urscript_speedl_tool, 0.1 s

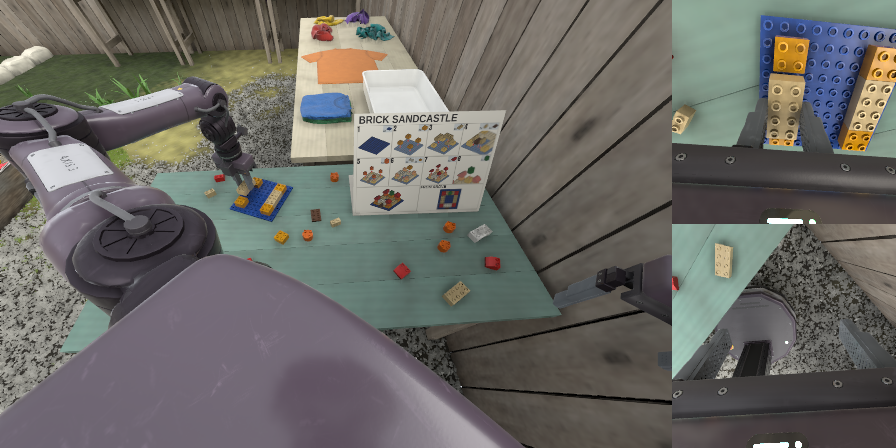R 377 329 55, 0 100 0, 77 0 -63, 110. L -305 544 534, 0 100 0, 95 0 -32, 30. Base. Head 39 55. Camera 598, 0 82 57, 100 0 0

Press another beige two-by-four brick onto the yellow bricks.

speedl(in_tool([0.003, -0.003, 0.000, 0.00, 0.00, 0.00]), a=5) # right
rq_move(0) # right
speedl(in_tool([0.005, 0.003, 0.001, 0.00, 0.00, 0.00]), a=5) # left
rq_move(254) # left
set_base([0.000, 0.000, 0.00])
set_head([0.00, 0.00])
